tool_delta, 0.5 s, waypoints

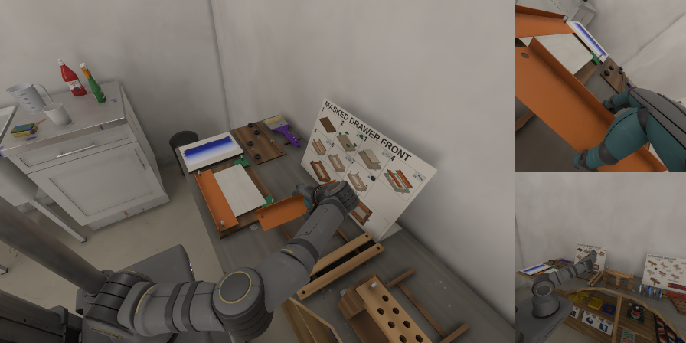R 115 614 456, -5 99 11, -38 -12 92, 69, tips 12 1 105, 18 86 105, 3 80 105. Base. Camera 703, -4 71 71, 100 5 0

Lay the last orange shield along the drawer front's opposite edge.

R536586499520498568485t500514500i499494501m500495500 B500500500
